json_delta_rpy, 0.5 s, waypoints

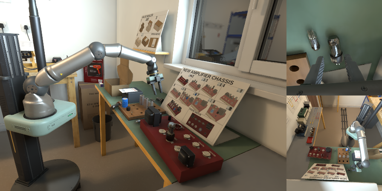R 644 407 72, 33 -7 -94, 69 70 19, 39. Base. Camera 818 -646 411, -24 91 -33, 96 28 6

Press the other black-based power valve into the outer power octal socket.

{"arm": {"position": {"x": 0.3, "y": 6.6, "z": -22.3}, "rotation": {"roll": -1.2, "pitch": 0.5, "yaw": 6.0}, "grip": 0.33}}
